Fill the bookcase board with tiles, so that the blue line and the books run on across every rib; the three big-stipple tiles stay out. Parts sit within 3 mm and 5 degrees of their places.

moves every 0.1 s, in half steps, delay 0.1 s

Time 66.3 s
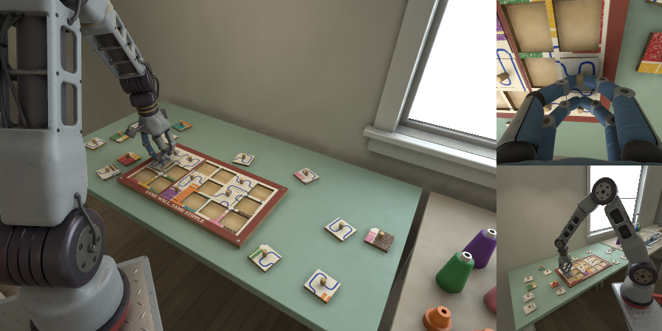C537 R433640454512599503418508556006t518491646i518512646m482506646r482496646e423510385

R507512502497500517500
R507510502498500515500
hold
hold
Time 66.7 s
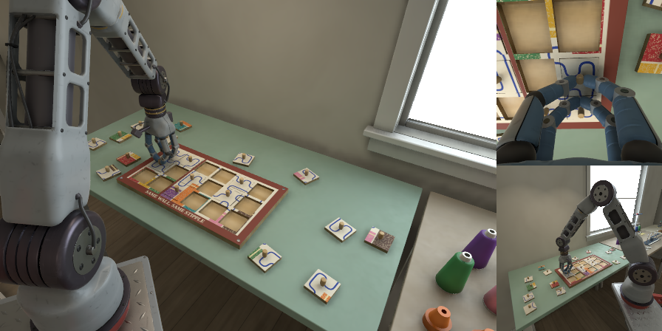C537 R435642454501600500417500556006t518491646i518512646m482506646r482496646e426512388

hold
R500500500t500507497i500489496m500491496r500509496
R500498500t500501500i500499500m500499500r500501500
Rt500499500i500501500m500501500r500499500
hold
Rt500499499i500500499m500501499r500499499
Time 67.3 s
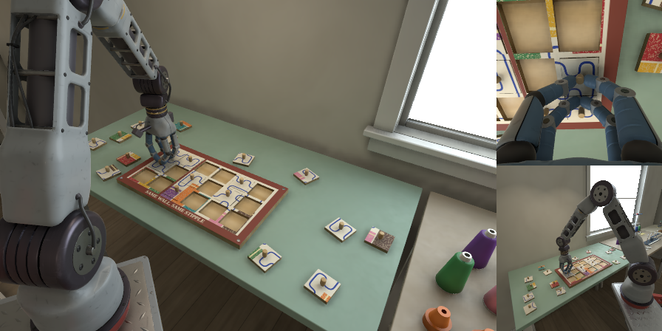C537 R435642454500600500417500556009t518489647i518514647m482508646r482494647e427512388

Ri500501499
R500498500t500495500i500505500m500505500r500495500
R500494500t500491500i500509500m500510501r500488501
R500484500t500492500m500510501r500488501
